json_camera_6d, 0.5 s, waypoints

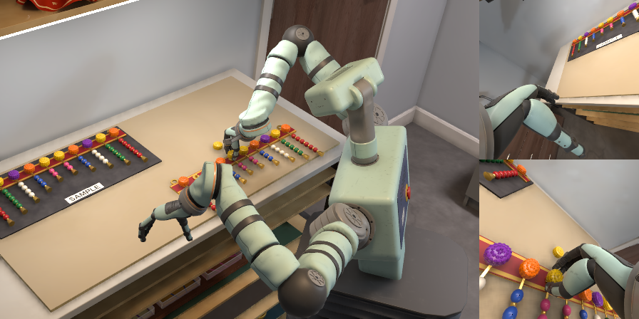R -25 -18 1968, -8 79 61, -41 -59 70, 23, tips 12 20 105, 18 54 106, 3 56 105. L -161 169 1472, -9 79 61, 100 6 6, 81, tips 13 10 103, 18 -89 104, 3 -90 105. Base. Camera 1227, 9 -79 -61
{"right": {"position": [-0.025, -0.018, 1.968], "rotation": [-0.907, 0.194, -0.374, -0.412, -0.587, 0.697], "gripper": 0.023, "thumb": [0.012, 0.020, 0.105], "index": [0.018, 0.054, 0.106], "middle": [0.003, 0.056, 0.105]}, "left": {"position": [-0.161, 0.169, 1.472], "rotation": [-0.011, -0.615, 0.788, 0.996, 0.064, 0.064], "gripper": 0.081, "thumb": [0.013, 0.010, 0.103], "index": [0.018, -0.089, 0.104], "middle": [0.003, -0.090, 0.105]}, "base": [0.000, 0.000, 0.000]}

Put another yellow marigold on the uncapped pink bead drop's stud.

{"right": {"position": [-0.025, -0.014, 1.970], "rotation": [-0.907, 0.194, -0.374, -0.412, -0.587, 0.696], "gripper": 0.009, "thumb": [0.012, 0.021, 0.105], "index": [0.018, 0.054, 0.106], "middle": [0.003, 0.056, 0.105]}, "left": {"position": [-0.161, 0.168, 1.472], "rotation": [-0.011, -0.615, 0.788, 0.996, 0.064, 0.064], "gripper": 0.081, "thumb": [0.013, 0.010, 0.103], "index": [0.018, -0.089, 0.104], "middle": [0.003, -0.090, 0.105]}, "base": [0.000, 0.000, 0.000]}
